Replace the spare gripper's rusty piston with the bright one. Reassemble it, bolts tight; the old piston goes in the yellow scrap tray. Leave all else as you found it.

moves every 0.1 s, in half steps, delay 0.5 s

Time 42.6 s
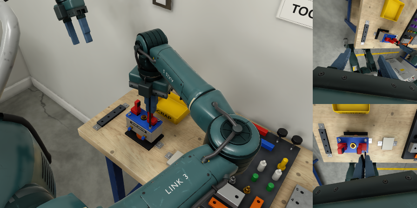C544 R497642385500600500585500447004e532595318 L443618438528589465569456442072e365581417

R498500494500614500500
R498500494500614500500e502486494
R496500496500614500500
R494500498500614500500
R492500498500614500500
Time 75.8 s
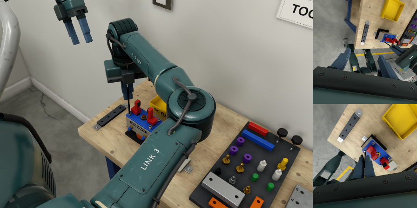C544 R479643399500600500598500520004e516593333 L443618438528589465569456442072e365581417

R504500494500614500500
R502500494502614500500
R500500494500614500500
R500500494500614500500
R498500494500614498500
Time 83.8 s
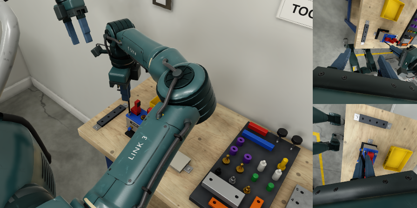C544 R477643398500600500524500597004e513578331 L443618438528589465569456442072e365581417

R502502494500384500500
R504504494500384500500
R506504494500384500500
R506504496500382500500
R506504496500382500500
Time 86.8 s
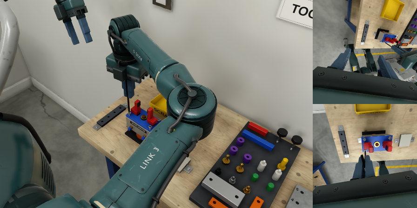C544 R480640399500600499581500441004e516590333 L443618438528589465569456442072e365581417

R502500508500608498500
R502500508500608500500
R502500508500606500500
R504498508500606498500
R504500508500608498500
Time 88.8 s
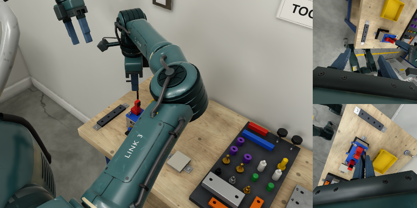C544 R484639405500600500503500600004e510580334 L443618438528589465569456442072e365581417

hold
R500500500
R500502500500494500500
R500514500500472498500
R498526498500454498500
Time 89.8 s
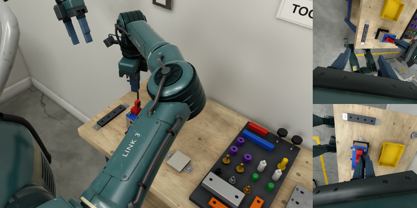C544 R484641406501600500531500595004e509580334 L443618438528589465569456442072e365581417

R500502498500454500500
R502504496500406500500
R502504494500390500500
R504504494500390500500
R504504496500388500500
R506504496500388500500
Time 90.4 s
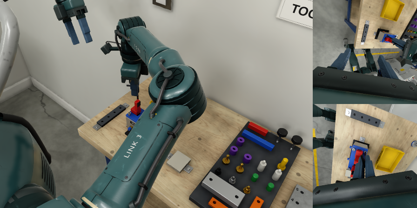C544 R484645405501600500516500599004e510582335 L443618438528589465569456442072e365581417

R506504498500390500500
R506504500500390500500
R506504500500388500500
R506504502500388502500
R506504504500388502500
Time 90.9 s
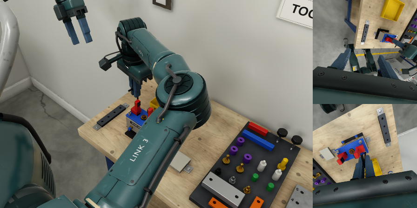C544 R484645404501600501435500576004e513584334 L443618438528589465569456442072e365581417

R506504504500388502500e500502500
R504504504500390500500
R502504506500390500500
R502504506500388502500
R500504506500388502500
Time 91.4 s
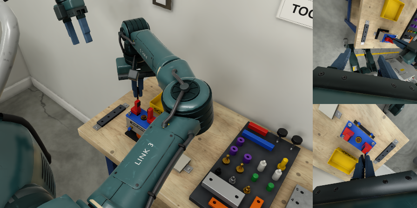C544 R486645404500600501405500470004e515587333 L443618438528589465569456442072e365581417

R498504506500388500500
R498504506500390500500
R496504506500390502500
R496504504498388502500
R494504504498388500500
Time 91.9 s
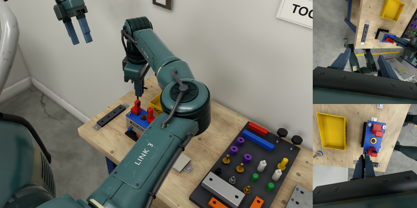C544 R487645405499600500479500402004e514589334 L443618438528589465569456442072e365581417

R494504502500390500500
R494504500500390502500
R494502500498398502500
R496496500498442500500
R500490498500498500500
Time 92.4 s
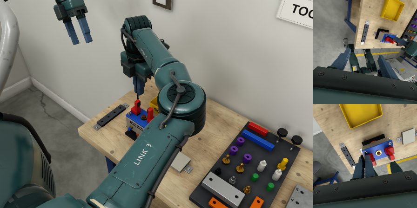C544 R487645406500600500567500426004e512591335 L443618438528589465569456442072e365581417

R504488498500554500500
R506494498500594500500
R504500498500610500500
R506500498500614500500
R506500496500614500500
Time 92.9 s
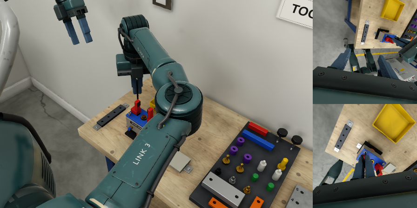C544 R485644407500600499599500516004e511592336 L443618438528589465569456442072e365581417

R504500496500614500500
R502500494500614500500
R500500494500614500500e506486494
R500500494500614500500
R498500494500614500500
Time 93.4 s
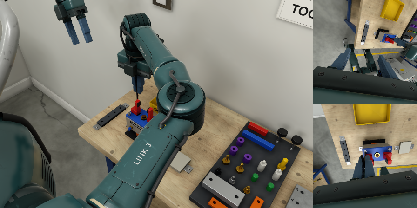C544 R486643406500600499585500447004e512591335 L443618438528589465569456442072e365581417

R498500494500614500500
R496500496500614500500
R494500496500614500500
R494500498500614500500
R496500498500616500500
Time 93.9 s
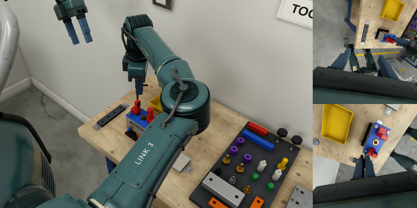C544 R487643405499600500482500402004e514588334 L443618438528589465569456442072e365581417

R494500500500614500500
R494500502500614500500
R494500502498614500500
R494500504498614500500
R496498506500614500500
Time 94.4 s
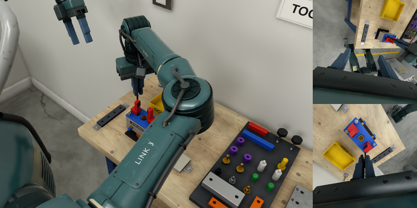C544 R486643404499600501404500471004e515586333 L443618438528589465569456442072e365581417

R498500506500614500500
R498500506500614500500
R500500506500614498500e484484505
R500500506500606500500
R500506504500566500500
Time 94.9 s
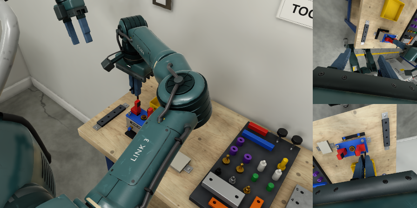C544 R484643404500600500430500571004e513583334 L443618438528589465569456442072e365581417

R500512500
R500510500500504500500
hold
hold
R500502498500450500500
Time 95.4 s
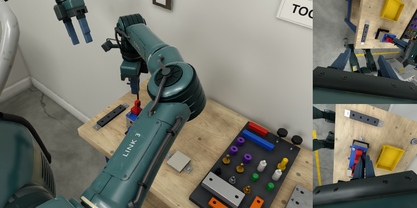C544 R484643406501600500529500596004e509580335 L443618438528589465569456442072e365581417

R500504494500400500500
R502504494500384500500
R502504494500384500500
R504504494500384500500
R506504496500382500500
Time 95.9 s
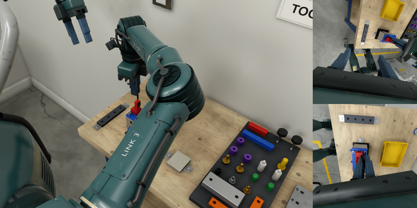C544 R484645406501600500539500592004e509581335 L443618438528589465569456442072e365581417

R506504496500382500500
R506504498500382500500
R508504500500382502500
R508504500500384502500
R506504502502384500500
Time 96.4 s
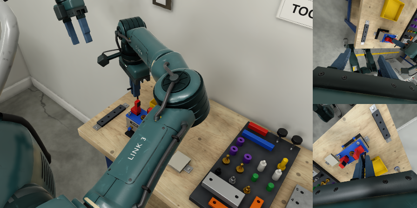C544 R484645404501600501442500581004e512583334 L443618438528589465569456442072e365581417

R506504504502382500500
R506504506500382502500
R504504506500384502500
R502504506500384500500e496504502
R500504506500382500500
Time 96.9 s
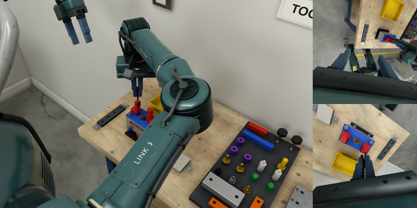C544 R486644404499600500401500484004e515587333 L443618438528589465569456442072e365581417

R500504506500382500500
R498504506500382502500
R496504506500382502500
R496504506500382500500
R494504504500384500500
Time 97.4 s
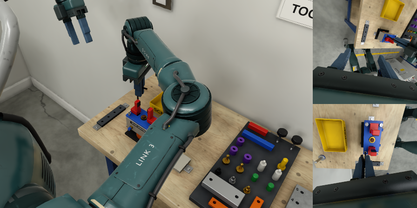C544 R487644405499600500470500405004e514589334 L443618438528589465569456442072e365581417

R494504502498384502500
R494504502498382502500
R494504500500392500500
R496496498500440500500
R500490500500496500500
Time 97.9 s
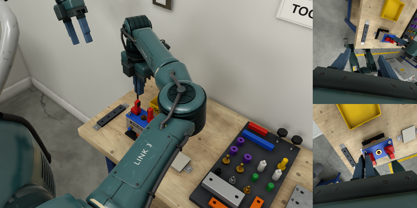C544 R486644406500600500572500431004e512591335 L443618438528589465569456442072e365581417

R504488500498552500500
R504494498500594500500
R506500498500610500500
R506500496500614500500
R504500496500614500500
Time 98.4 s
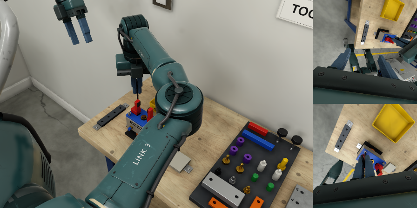C544 R485644407501600500599500515004e512592336 L443618438528589465569456442072e365581417

R504500496500614500500e506488494
R504500494500614500500
R502500494500614500500
R500502494500614500500
R498500494500614500500
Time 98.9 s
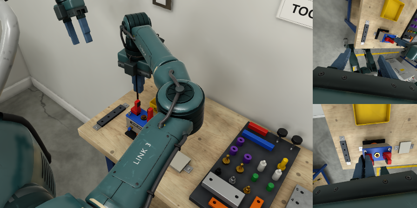C544 R486643406500600499578500438004e512591336 L443618438528589465569456442072e365581417

R496500494500614500500
R496500496500614498500
R496500496500614500500
R494500498500614500500
R494500498500614500500
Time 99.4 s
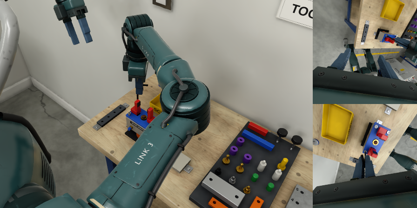C544 R487643405499600500481500402004e514588334 L443618438528589465569456442072e365581417

R494500500500614500500
R494498502500614500500
R494500502500614500500
R494500504500614500500e486482505
R496500506500614500500
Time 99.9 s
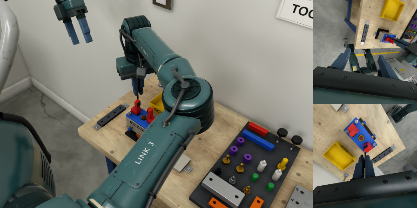C544 R486643404500600501404500471004e515586333 L443618438528589465569456442072e365581417

R498500506500614500500
R498500504500614500500
R498498506500614500500
R500500506500608500500
R502506504500566500500
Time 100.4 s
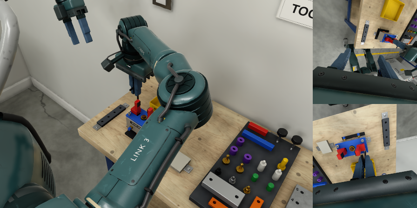C544 R484643404501600501430500571004e513582333 L443618438528589465569456442072e365581417

R500512502500522500500
R500510500
hold
hold
R500502498500450500500
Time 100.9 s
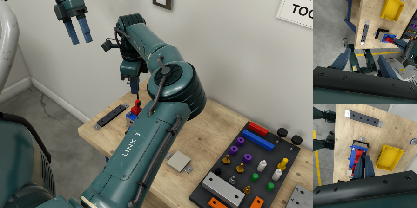C544 R484643406501600500529500596004e509580335 L443618438528589465569456442072e365581417

R500502496500400500500
R502504494500384500500
R502504494500384500500
R504504496500384500500
R506504496500384500500
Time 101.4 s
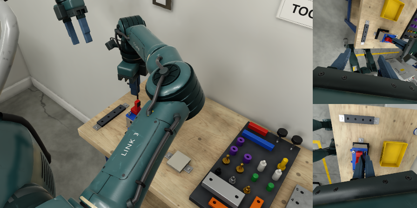C544 R484644406501600500539500592004e509580335 L443618438528589465569456442072e365581417

R506504496500384502500
R508504498500384502500
R508504500500384500500
R506504500502384500500
R506504502502384500500
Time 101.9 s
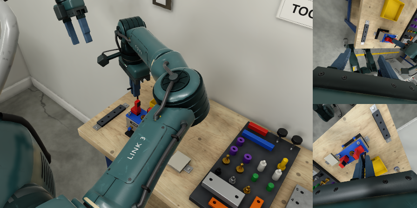C544 R484644404501600500450500587004e512583334 L443618438528589465569456442072e365581417

R506504504500384502500
R506504506500384502500
R504504506500382500500
R502504506500382500500
R502504506500384502500
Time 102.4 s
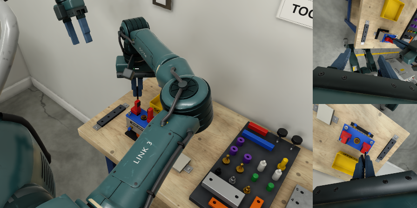C544 R486644403500600501401500484004e515586333 L443618438528589465569456442072e365581417

R500504506500384502500e494506506
R498504506500384500500
R496504506500384500500
R496504506500384502500
R494504504500384502500
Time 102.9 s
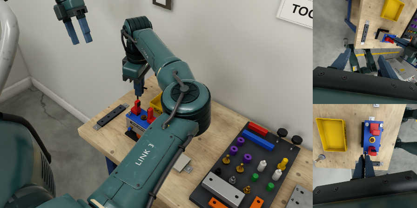C544 R487644405500600500471500404004e514589334 L443618438528589465569456442072e365581417

R494504502500382500500
R494504502500382500500
R494504500498394500500
R496496500498440500500
R500490500500496500500
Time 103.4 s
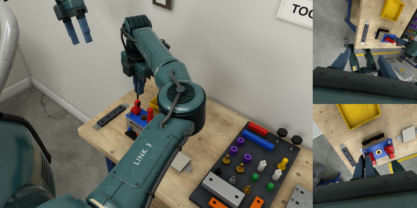C544 R487644406500600499572500430004e512591335 L443618438528589465569456442072e365581417

R504488498500554500500
R506494498500594500500
R506500498500610500500
R506500498500614500500
R504500496500614500500e506488494
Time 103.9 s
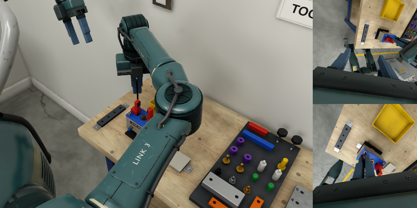C544 R485644407500600499599500515004e511592336 L443618438528589465569456442072e365581417

R502500494500614500500
R502500494500614500500
R502502494500614500500
R500500494500614500500
R498500494500614500500
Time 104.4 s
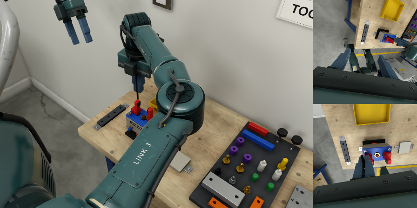C544 R486643407500600499585500447004e512591336 L443618438528589465569456442072e365581417

R498500496500614500500
R496500496500614500500
R494500496500614500500
R494500496500614500500
R496500498500616500500
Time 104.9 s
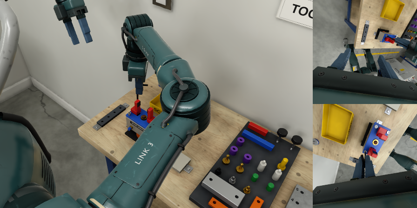C544 R487643405499600500482500402004e514588334 L443618438528589465569456442072e365581417

R494500500498616500500
R492498502498614500500
R494500504500614498500e488482502
R496500504500614498500
R496498504500614500500
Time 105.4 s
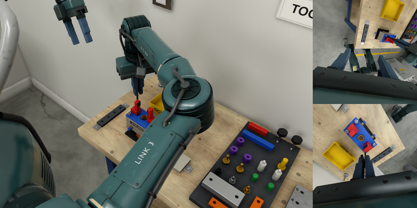C544 R486643404499600501404500471004e515586333 L443618438528589465569456442072e365581417

R498500506500614500500
R498500506500614500500
R498500506500614500500
R500502506500606500500
R502506504500566500500
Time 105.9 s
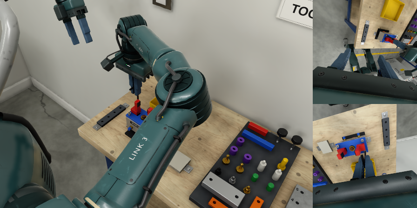C544 R484643404501600501430500572004e512582333 L443618438528589465569456442072e365581417

R500510502
R500508500
hold
hold
R500502498500452500500
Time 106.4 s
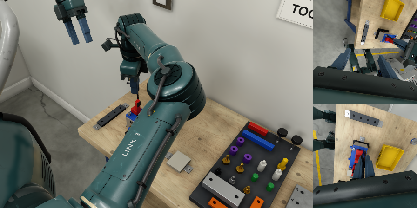C544 R484643406501600500529500596004e509580335 L443618438528589465569456442072e365581417

R500502494500402500500
R502504494500386500500
R502504494500384500500
R504504494500384500500
R506504496500384500500
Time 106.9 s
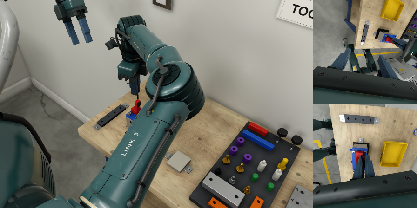C544 R484644406501600500538500592004e509580335 L443618438528589465569456442072e365581417

R506504496500384500500
R506504498500384500500
R508504500500384500500
R508504500500384502500e506508498
R506504502500386502500
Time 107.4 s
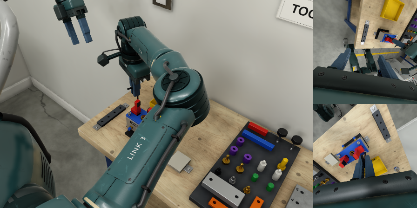C544 R484644404501600500441500581004e512583334 L443618438528589465569456442072e365581417

R506504504500386500500
R504504504500384500500
R504504506500384502500
R502504506500384502500
R500504506500384500500
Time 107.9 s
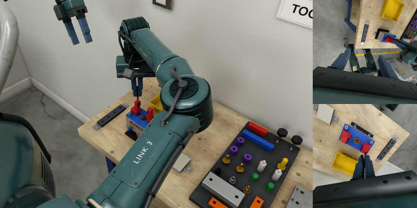C544 R485644403500600501400500494004e515586333 L443618438528589465569456442072e365581417

R500504506500384500500
R498504506500384502500
R496504506500384502500
R496504506500384500500
R494504504498384500500
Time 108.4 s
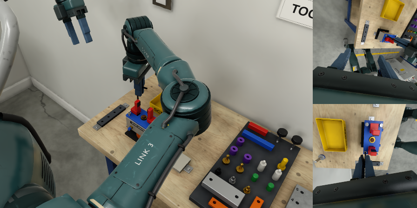C544 R487644405499600500470500404004e514589334 L443618438528589465569456442072e365581417

R494504502498384500500
R494504500500384502500
R494502500500394502500
R496496500498442500500
R500490500498498500500
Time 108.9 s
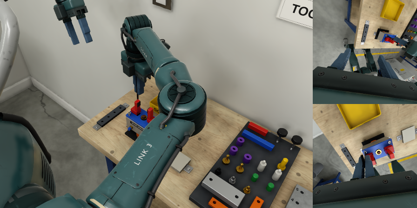C544 R487644406500600500564500423004e513591335 L443618438528589465569456442072e365581417

R504488498500554500500
R506494498500594500500
R506500498500610500500e502486498
R504500498500614500500
R504500496500614500500
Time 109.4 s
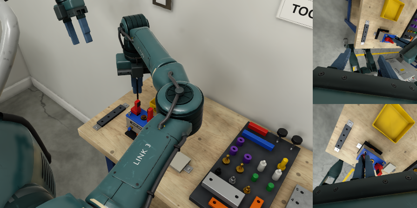C544 R485644407500600499599500515004e511592336 L443618438528589465569456442072e365581417

R504500494500614500500
R502500494500614500500
R500500494500614500500
R500500494500614500500
R500500494500614500500
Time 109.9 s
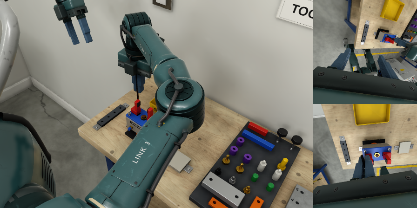C544 R486642407499600499579500438004e512589335 L443618438528589465569456442072e365581417

R498500494500614500500
R496500496500614500500
R494500498498614500500
R494500498498614500500
R494500498500614498500
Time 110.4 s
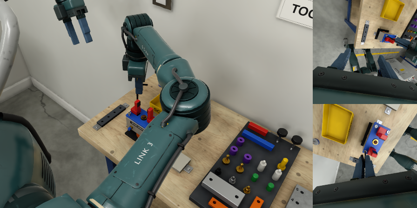C544 R487642405499600500481500402004e514587334 L443618438528589465569456442072e365581417

R494500500500614498500
R494500502500614500500
R494500502500614500500
R496500504500614500500
R496500506500616500500
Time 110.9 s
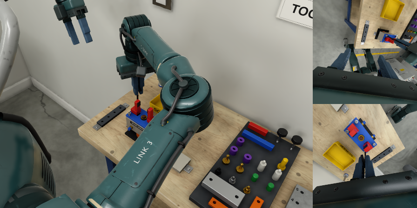C544 R486643404499600501404499471004e514585333 L443618438528589465569456442072e365581417

R496500506500614500500
R498500506500614500500
R500498506500614500500
R500500506500606500500e486484503
R500506504500566500500
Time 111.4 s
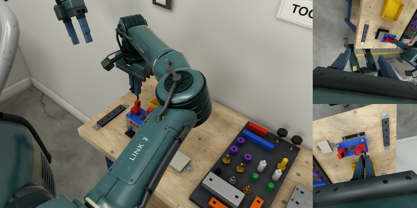C544 R484643404501600501422500563004e512582333 L443618438528589465569456442072e365581417

R500512500
hold
R500506500500500500500
hold
hold
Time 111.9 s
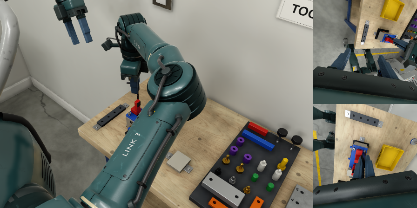C544 R484643406501600500520500598004e509579335 L443618438528589465569456442072e365581417

R500502498500454500500
R500502496500406500500
R502504494500390500500
R502504494500390500500
R504504496500390500500
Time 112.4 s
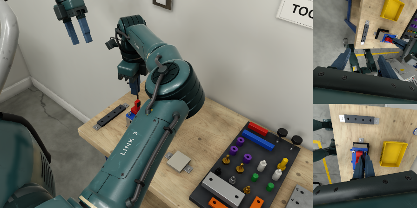C544 R484644406501600500539500592004e509579335 L443618438528589465569456442072e365581417

R504504496500388500500
R506504496502388500500
R506504498502388500500
R506504500500390500500
R506504500500390500500
